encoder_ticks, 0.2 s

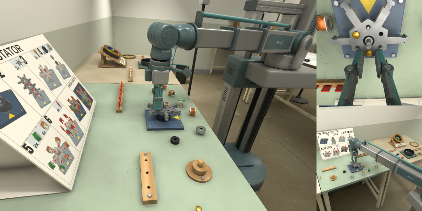R joints 67 92 147 161 -1 -92 23, 344 -706 921, -2 0 -100, 100 0 -2, 20. Torso joints 636. Camera 885 -799 1204, -87 16 -47, 14 99 7
2812,3090,147,161,2037,998,2309,20,636

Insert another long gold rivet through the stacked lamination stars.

2812,3103,147,161,2037,985,2308,20,636
